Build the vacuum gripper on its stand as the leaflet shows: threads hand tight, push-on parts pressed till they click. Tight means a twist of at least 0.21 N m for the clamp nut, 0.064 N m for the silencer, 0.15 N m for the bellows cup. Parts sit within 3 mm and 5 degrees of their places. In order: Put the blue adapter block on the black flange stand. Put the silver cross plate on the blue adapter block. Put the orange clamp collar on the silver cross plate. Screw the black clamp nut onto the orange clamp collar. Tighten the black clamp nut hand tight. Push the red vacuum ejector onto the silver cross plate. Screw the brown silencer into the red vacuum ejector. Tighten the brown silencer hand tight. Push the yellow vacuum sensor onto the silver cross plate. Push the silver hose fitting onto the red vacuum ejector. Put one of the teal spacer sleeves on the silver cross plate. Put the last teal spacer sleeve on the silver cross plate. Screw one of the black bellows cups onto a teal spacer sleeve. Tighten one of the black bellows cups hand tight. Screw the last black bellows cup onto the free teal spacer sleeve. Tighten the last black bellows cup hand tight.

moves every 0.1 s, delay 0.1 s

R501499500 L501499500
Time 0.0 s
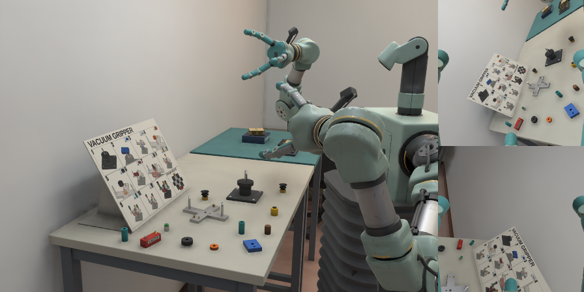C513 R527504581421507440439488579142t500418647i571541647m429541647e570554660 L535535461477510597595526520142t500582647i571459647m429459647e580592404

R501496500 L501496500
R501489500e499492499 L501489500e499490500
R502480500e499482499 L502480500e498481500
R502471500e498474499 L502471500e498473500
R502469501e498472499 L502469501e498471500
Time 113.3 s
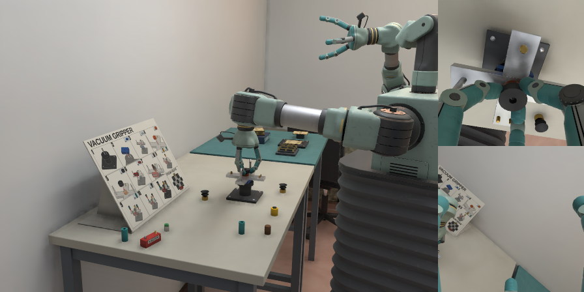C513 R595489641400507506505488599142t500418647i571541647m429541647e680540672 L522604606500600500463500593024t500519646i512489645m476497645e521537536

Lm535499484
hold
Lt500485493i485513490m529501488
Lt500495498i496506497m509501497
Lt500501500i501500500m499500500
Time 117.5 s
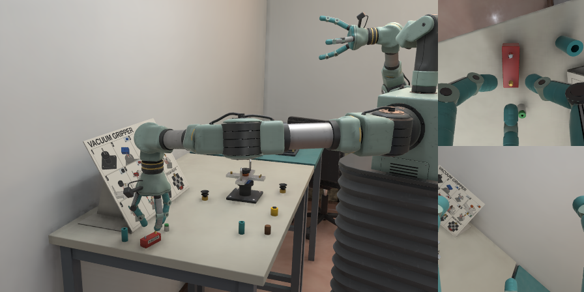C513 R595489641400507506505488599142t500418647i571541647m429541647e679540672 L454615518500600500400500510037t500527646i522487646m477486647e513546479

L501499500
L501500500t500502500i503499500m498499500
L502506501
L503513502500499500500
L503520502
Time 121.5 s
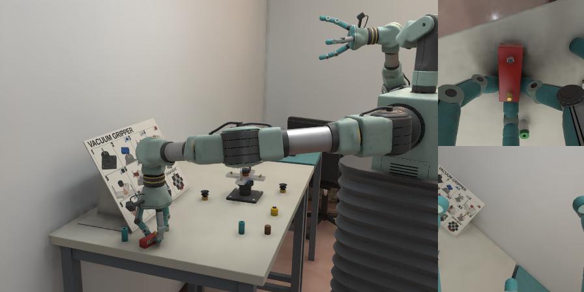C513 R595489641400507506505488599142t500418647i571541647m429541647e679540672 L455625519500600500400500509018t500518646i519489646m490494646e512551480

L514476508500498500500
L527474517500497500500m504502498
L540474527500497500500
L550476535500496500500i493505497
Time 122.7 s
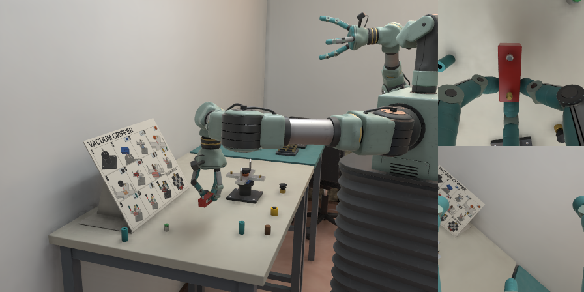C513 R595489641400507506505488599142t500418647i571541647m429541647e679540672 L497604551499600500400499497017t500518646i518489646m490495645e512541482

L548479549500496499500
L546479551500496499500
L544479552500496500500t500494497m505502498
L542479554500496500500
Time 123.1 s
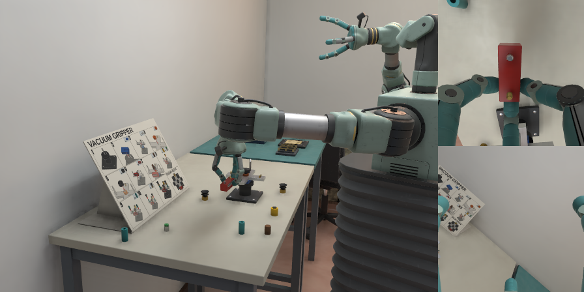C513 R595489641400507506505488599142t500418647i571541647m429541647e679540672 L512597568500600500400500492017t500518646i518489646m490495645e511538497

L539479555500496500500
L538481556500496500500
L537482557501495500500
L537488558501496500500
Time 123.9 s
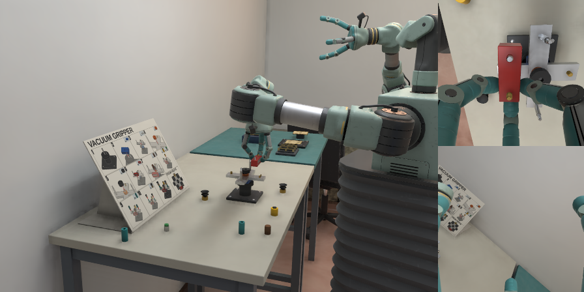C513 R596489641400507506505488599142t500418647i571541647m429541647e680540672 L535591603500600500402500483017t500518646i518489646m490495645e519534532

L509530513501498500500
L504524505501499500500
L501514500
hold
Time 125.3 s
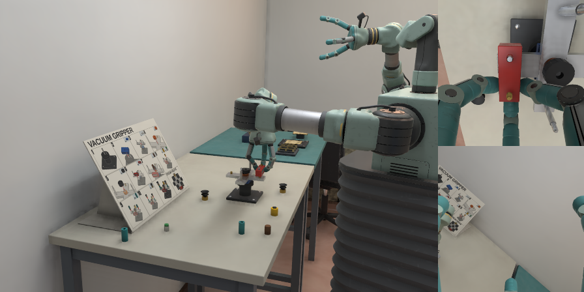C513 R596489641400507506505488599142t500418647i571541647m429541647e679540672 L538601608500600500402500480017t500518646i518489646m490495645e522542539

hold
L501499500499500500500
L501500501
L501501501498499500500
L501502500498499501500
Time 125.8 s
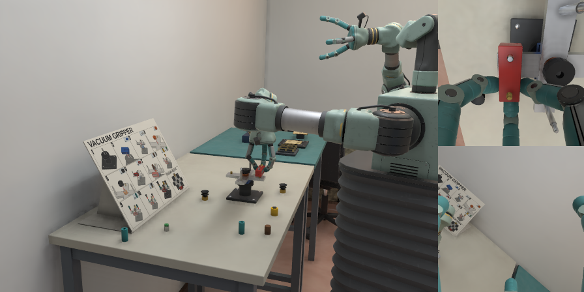C513 R596489641400507506505488599142t500418647i571541647m429541647e679540672 L538602608500600499402500481017t500518646i518489646m490495645e522542539

L501502499498499501500
L501502499498500501500
L501502499498499500500
L500502499498499500500
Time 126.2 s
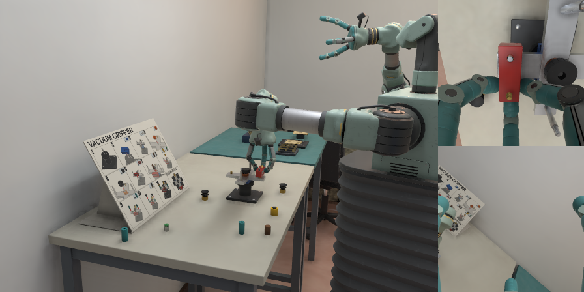C513 R596489641400507506505488599142t500418647i571541647m429541647e679540672 L538603608499600497402499480017t500518646i518489646m490495645e523542541

L500502499
hold
hold
hold
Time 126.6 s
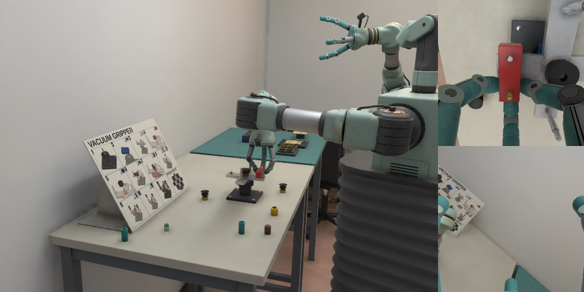C513 R596489641400507506505488599142t500418647i571541647m429541647e679540672 L538604608499600495402498479017t500518646i518489646m490495645e523542542

L501500498t500491497i489509494m507503497
L501502498t500484493i480513488m515508491
L501503498t500479488i473517481m522512484
L500504498t499479488
L500504498m521512485
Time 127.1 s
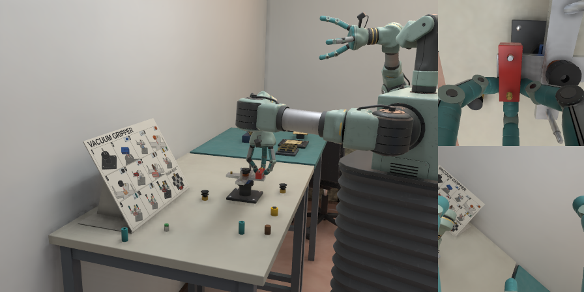C513 R595489641400507506505488599142t500418647i571541647m429541647e679540672 L538605608499600495402498479015t500516645i517489645m492495644e523543542

L500504498i474518481
L501504498
hold
hold
L501501498
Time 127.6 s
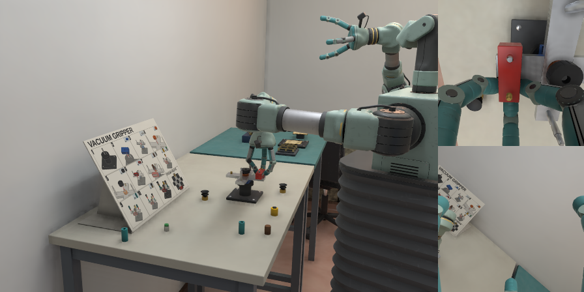C513 R596489641400507506505488599142t500418647i571541647m429541647e679540672 L538605609499600495402498479014t500516645i517490645m492495644e523543542

L501499498
L501498498
L501497498
Lm520511486
hold
L501497498
hold
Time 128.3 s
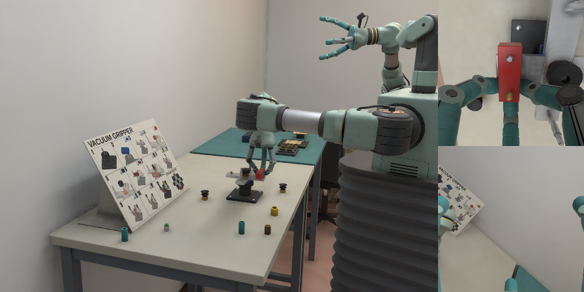C513 R595489641400507506505488599142t500418647i571541647m429541647e679540672 L538605608499600495402498479015t500516645i517489645m492495645e523543542

hold
L501498498t500489495i486510492m511506494
Lt500499500i499500500m501500500
L501499498t500501500i501499500m499499500
L500498498t500502500i502499500m498499500
L500494498t500503499i503499499m497498499
L500486497
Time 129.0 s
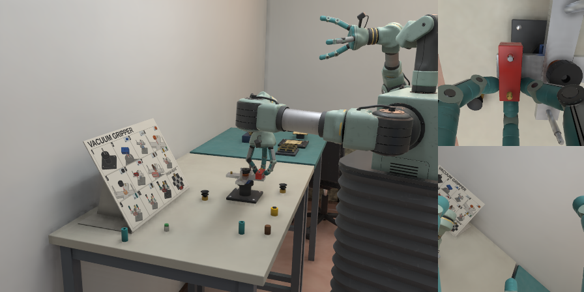C513 R596489641400507506505488599142t500418647i571541647m429541647e679540672 L538605608499600495402498479020t500519646i519488646m489494645e523543542

L500474496t500502499
L500466491501499500500t500501500i500500501m495497501
L500469479501498500500t500501501i499501501m493496501
L499479464501497500500t500502501i499501501m493496501
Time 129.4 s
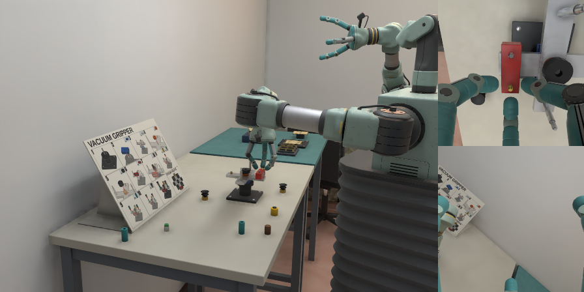C513 R596489641400507506505488599142t500418647i571541647m429541647e679540672 L538599608499600495402498479025t500522645i521487645m487492645e523538541

L499493448501497500500m495497501
L498504436501496500500i500500501
L498512430501496500500
L498516428500496500500i501500500
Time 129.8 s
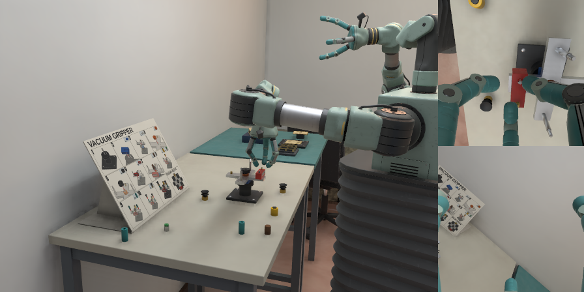C513 R595489641400507506505488599142t500418647i571541647m429541647e679540672 L537595591499600497403498475031t500523646i520488647m480488646e515538523

L499517428500496499500
L499517429500496499500
L499517429501496499500
L498517429501496500500
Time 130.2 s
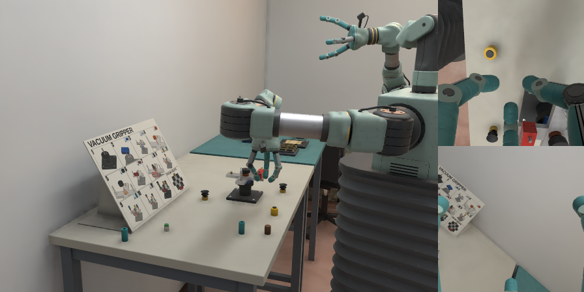C513 R596489641400507506505488599142t500418647i571541647m429541647e680540672 L536600571500600498404499471032t500524646i521488646m480488646e512542506

L499518428501496500500
L499518429501496500500
L499520433501496500500
L499521441500496500500
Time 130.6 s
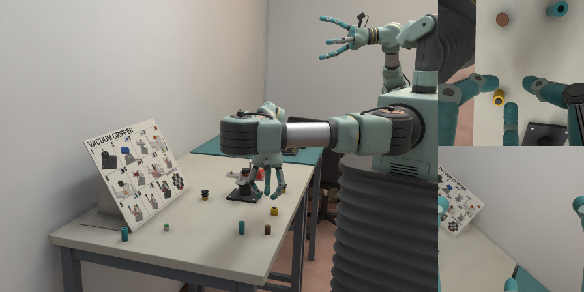C513 R595489641400507506505488599142t500418647i571541647m429541647e680540672 L536606547500600500406499466032t500524646i521488646m480488646e512546481

L500523458500497500500
L500523475
L501517490
hold
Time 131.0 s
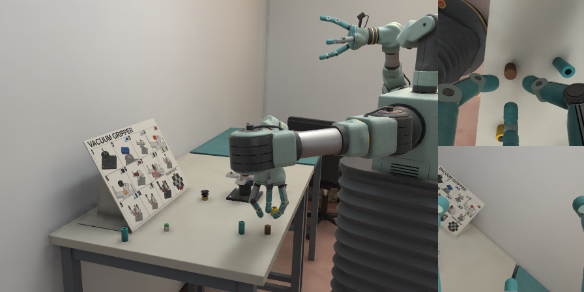C513 R595489640400507506505488599142t500418647i571541647m429541647e679540672 L535615531500600500407500463032t500524646i521488646m480488646e517551463

hold
L501499499
hold
hold
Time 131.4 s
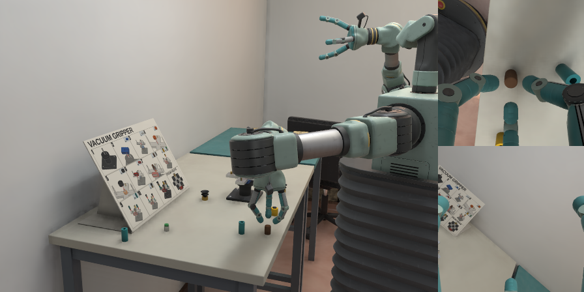C513 R595489641400507506505488599142t500418647i571541647m429541647e679540672 L535616531500600500407500463032t500524646i521488646m480488646e517551463

hold
hold
L501499501
hold
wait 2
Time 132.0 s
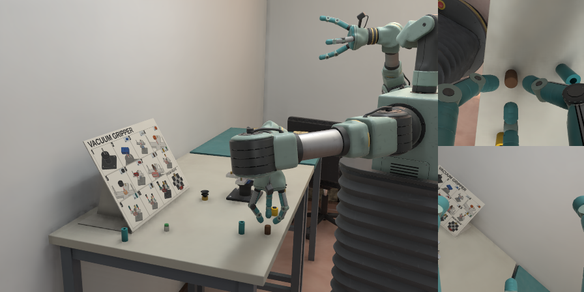C513 R595489641400507506505488599142t500418647i571541647m429541647e679540672 L535616531500600500407500463032t500524646i521488646m480488646e517551464

hold
L501506499t500502500i501499500m499499500
L501512499
L500518499
L500518499
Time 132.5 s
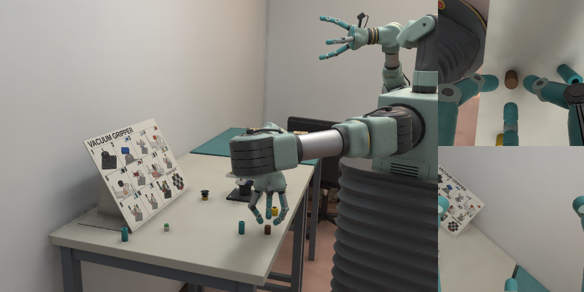C513 R595489641400507506505488599142t500418647i571541647m429541647e679540672 L535619531500600500407500463034t500525646i522487646m479487646e517553464

L500515499
L501511499
L501507500
hold
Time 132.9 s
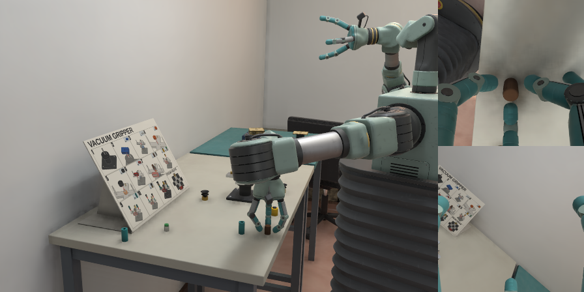C513 R595489641400507506505488599142t500418647i571541647m429541647e679540672 L535624531500600500407500463035t500525646i522487646m479487646e517555464

hold
hold
hold
Lt500496500i496502500m503502500
hold
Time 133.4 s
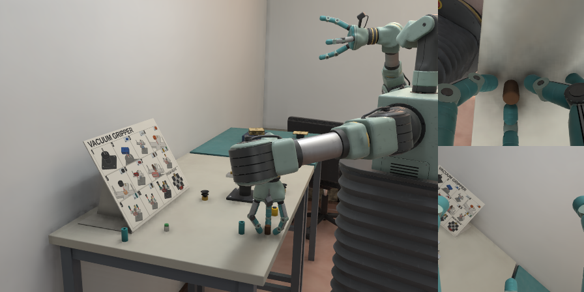C513 R595489641400507506505488599142t500418647i571541647m429541647e679540672 L535625531500600500407500463034t500525646i522487646m479487646e517556464

Lt500496500i496502500m503502500
Lt500496500i496503500m503502500
Lt500496500i496503500m503502500
Lt500496500i496503500m504502500
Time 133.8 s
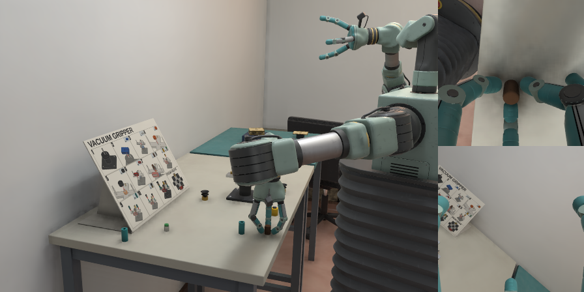C513 R595489641400507506505488599142t500418647i571541647m429541647e679540672 L535625531500600500407500463024t500520646i517490646m482490646e517556464

Lt500496500i496502500m504502500
Lt500496500i496502500m504502500
Lt500496500i496502500m504503500
Lt500501500i499501500m500501500
Lt500496498i494504497m505503497
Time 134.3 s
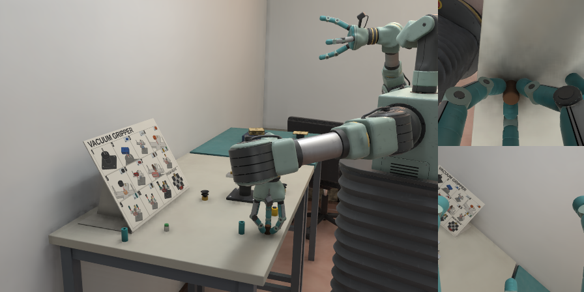C513 R595489641400507506505488599142t500418647i571541647m429541647e679540672 L535625531500600500407500463015t500515647i513492647m486492647e517556464

Lt500492496i489506493m510506494
Lt500489494i486508491m513507492
hold
L501495499500499499500t500490495i488507493
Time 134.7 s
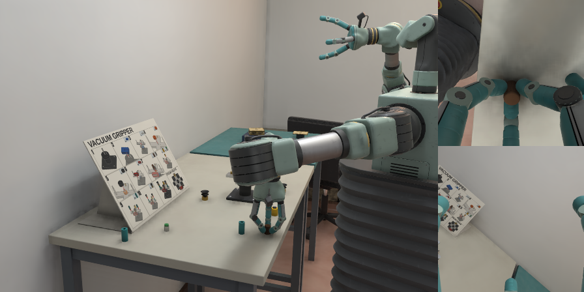C513 R595489641400507506505488599142t500418647i571541647m429541647e679540672 L535625531500600500407500463013t500515646i511493646m487493646e517556464

L501490499500498499500
L501481505500495500500i488508493
L501474515500491500500
L502469530500487500500
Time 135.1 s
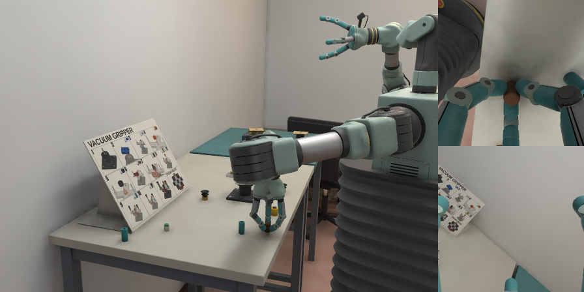C513 R595489641400507506505488599142t500418647i571541647m429541647e679540672 L535622531500600500408500461013t500515646i511493646m487493646e517555464

L502468546500482500500
L502469557500480500500
L503469563500478500500
L503469564500478500500e491487569
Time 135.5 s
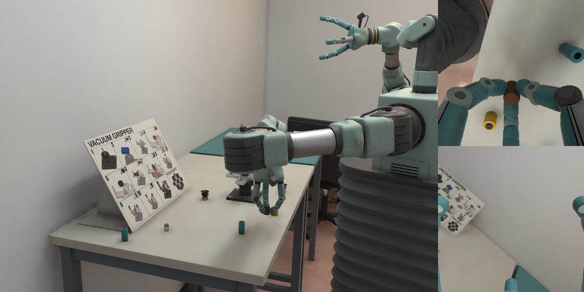C513 R595489641400507506505488599142t500418647i571541647m429541647e679540672 L535613544500600500416500445013t500515646i512493646m487493646e513552478

L503468564500477500500
L503469563500478501500
L503469563501477501500
L503469563501478501500
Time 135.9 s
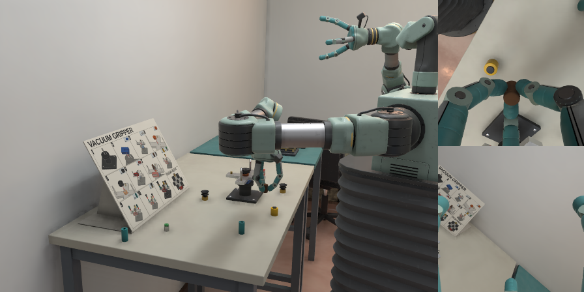C513 R595490641400507506505488599142t500418647i571541647m429541647e679540672 L536603565500600499433500426013t500515646i512493646m487493646e511548500

L503470563501478500500
L503471564501478500500
L503474564500478500500
L502483559500479500500
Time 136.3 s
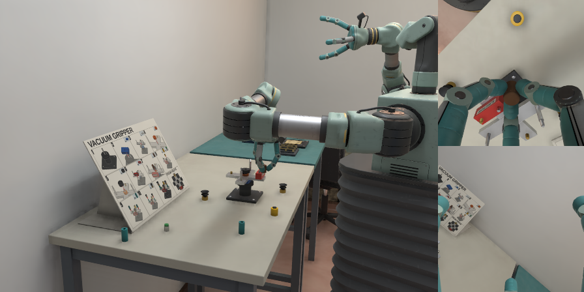C513 R595489641400507506505488599142t500418647i571541647m429541647e679540672 L537592589500600500457500410013t500515646i512493646m487493646e516541526

L502495550500482500500
L501508536501486501500
L501518520501490501500
L500519508501494501500
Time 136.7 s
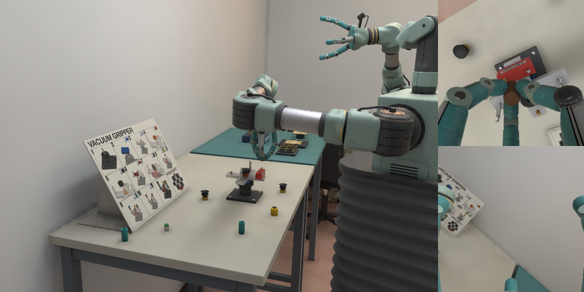C513 R596489641400507506505488599142t500418647i571541647m429541647e679540672 L538591606500600499476499403013t500515646i512493646m487493646e522542539

hold
L500505499
hold
hold
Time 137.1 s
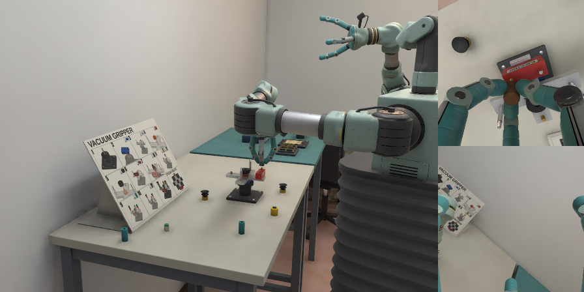C513 R595489641400507506505488599142t500418647i571541647m429541647e679540672 L538595607500600500480500402013t500515646i512493646m487493646e522544539

Li489509493m512506494
hold
hold
hold
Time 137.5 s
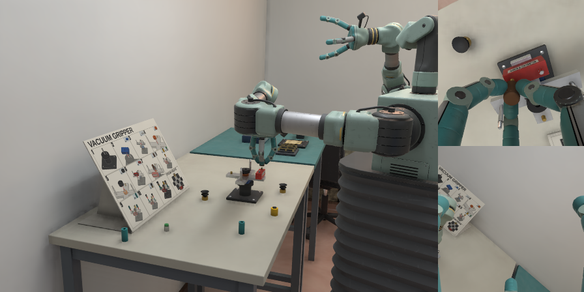C513 R596489641400507506505488599142t500418647i571541647m429541647e679540672 L538595607500600500479500402013t500515646i512494646m488493646e522544539

L500499497
hold
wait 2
L500500498
L500501498
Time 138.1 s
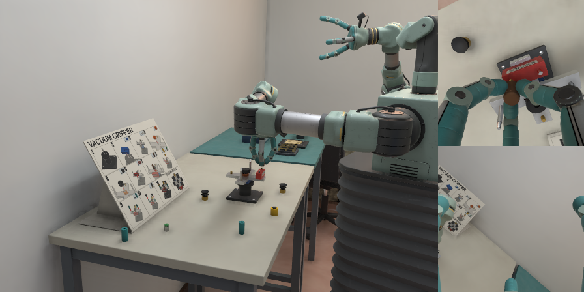C513 R596489641400507506505488599142t500418647i571541647m429541647e679540672 L538595607500600500479500402013t500515646i512494646m488493646e522544539

L500503498
L500503498
L501504499
L501503499
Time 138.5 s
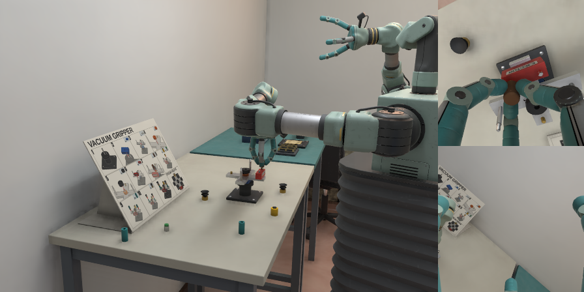C513 R596489641400507506505488599142t500418647i571541647m429541647e679540672 L538596607500600500479500402013t500515646i512494646m488493646e522545539

hold
hold
L500499498
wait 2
L500501498t500488494i487509491m513508492
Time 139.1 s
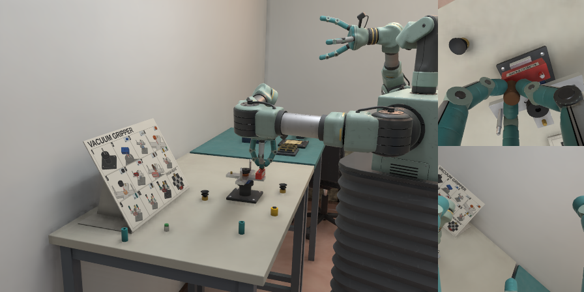C513 R596489641400507506505488599142t500418647i571541647m429541647e679540672 L538598607500600500479500402013t500515646i512494646m488493646e522546539

L501503499i486510491m514509492
hold
L500501498500503500500
L500500498500524500500
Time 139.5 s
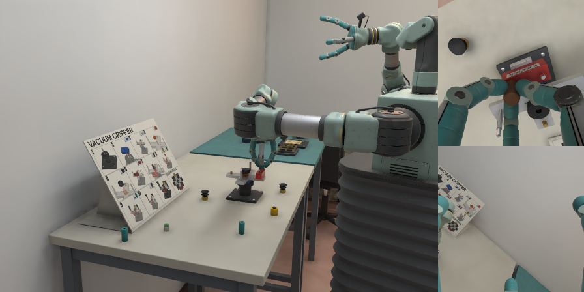C513 R596489641400507506505488599142t500418647i571541647m429541647e679540672 L538598607500600500479500402012t500515646i512494646m488493646e522546539

L500500498500548500500
L500500498500567500500
L500501497500575500500
L500501498500577500500
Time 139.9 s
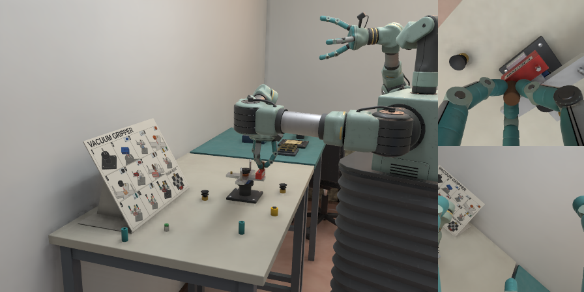C513 R596489641400507506505488599142t500418647i571541647m429541647e679540672 L538598607500600500442500418012t500515646i512494646m488493646e522543539

L499501498500577499500
L499500498500578499500
L499500498500578499500
L499501498500578500500
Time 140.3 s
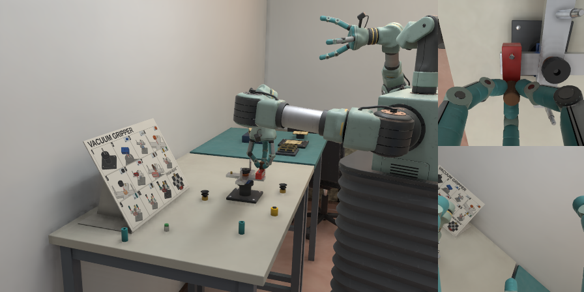C513 R596489641400507506505488599142t500418647i571541647m429541647e679540672 L538598607500600500400500492012t500515646i512493646m488493646e522538538

L499501498500578500500
L499501498501578500500
L499501499501578500500
L499500499500578500500
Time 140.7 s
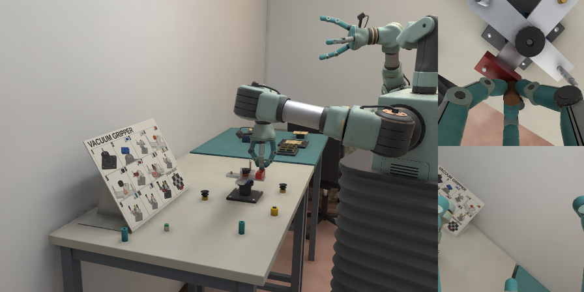C513 R596489641400507506505488599142t500418647i571541647m429541647e679540672 L538598607500600500430500572012t500514645i512493646m488493646e522533538

L500500499500577500500
L500501499500577500500e503495504
L500501499500578500500
L500501499500578500500
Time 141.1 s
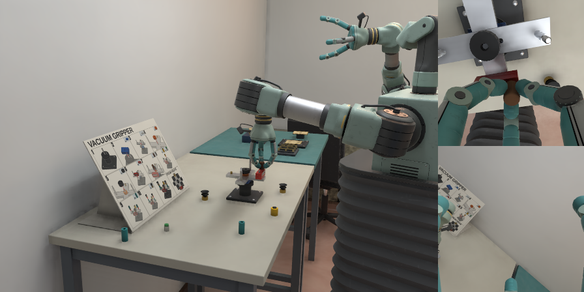C513 R596489641400507506505488599142t500418647i571541647m429541647e679540672 L538598607500600500521500598012t500514645i512493646m487493646e523529538

L500501499500578500500
L500501499500578500500
L500501499500578499500
L500501499500578499500
